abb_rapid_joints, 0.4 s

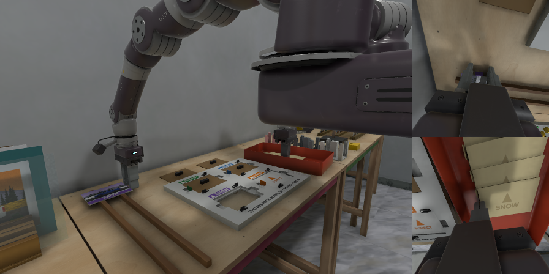R joints 27 51 31 102 -1 -3 -31, 330 -326 30, -1 0 -100, 9 -100 -1, 1. L joints 2 81 8 49 0 42 -92, 579 207 23, -1 0 -100, -100 1 1, 34. Torso joints 765. Base. Camera -60 475 300, 71 -67 -20, -69 -72 -3
T_ROB_R: MoveAbsJ [27.1,50.8,31.0,101.9,-1.0,-3.3,-31.1], vmax, fine, tool0;
T_ROB_R: g_MoveTo 1.5;
T_ROB_L: MoveAbsJ [2.0,81.2,8.4,49.4,0.1,41.5,-92.5], vmax, fine, tool0;
T_ROB_L: g_MoveTo 34.3;
Set_torso [764.9];
Set_base [0.0,0.0,0.0];

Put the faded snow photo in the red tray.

T_ROB_R: MoveAbsJ [26.9,50.8,31.0,101.9,-0.9,-3.2,-31.1], vmax, fine, tool0;
T_ROB_R: g_MoveTo 15.5;
T_ROB_L: MoveAbsJ [2.1,81.1,8.4,49.4,0.1,41.6,-92.5], vmax, fine, tool0;
T_ROB_L: g_MoveTo 10.3;
Set_base [-0.1,0.1,0.0];
